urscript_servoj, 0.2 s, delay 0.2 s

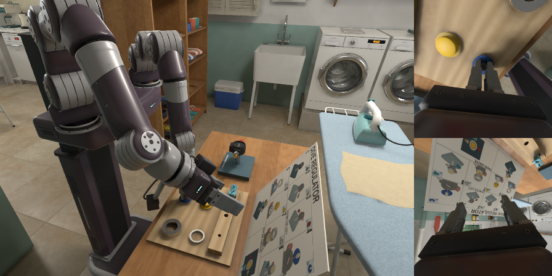R joints 30 14 51 75 73 44 -135, 539 -297 1071, 60 41 -68, -67 73 -15, 76. L joints -45 64 5 95 -1 15 157, 351 -100 835, 1 0 -100, -94 -35 -1, 12. Torso joints 798. Base. Camera 621 -679 1453, -27 81 -52, 95 32 1
servoj([0.5253, 0.2397, 0.8978, 1.3099, 1.2827, 0.7593, -2.3571]) # right
rq_move(50) # right
servoj([-0.7847, 1.1250, 0.0923, 1.6661, -0.0232, 0.2537, 2.7357]) # left
rq_move(223) # left
set_torso([0.798])
set_base([0.000, 0.000, 0.0000])

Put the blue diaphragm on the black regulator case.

servoj([-0.6534, 0.9466, 0.1013, 1.8104, -0.0130, 0.2766, 2.7536]) # left
rq_move(255) # left
set_base([0.000, 0.000, -0.0001])
